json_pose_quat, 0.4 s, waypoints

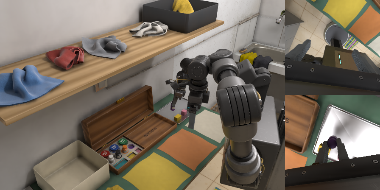R 478 -452 99, 25 5 -97, 22 -98 0, 23. L 274 156 455, 0 0 -100, 1 -100 0, 110. Base. Camera 188 1019 1060, 28 -81 -52, -94 -33 0
{"right": {"position": [0.478, -0.452, 0.099], "rotation": [0.012, -0.986, -0.109, -0.129], "gripper": 0.023}, "left": {"position": [0.274, 0.156, 0.455], "rotation": [0.001, 1.000, 0.003, 0.000], "gripper": 0.110}, "base": [0.000, 0.000, 0.000]}

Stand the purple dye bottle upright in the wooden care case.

{"right": {"position": [0.540, -0.310, 0.100], "rotation": [0.013, -0.985, -0.110, -0.130], "gripper": 0.017}}
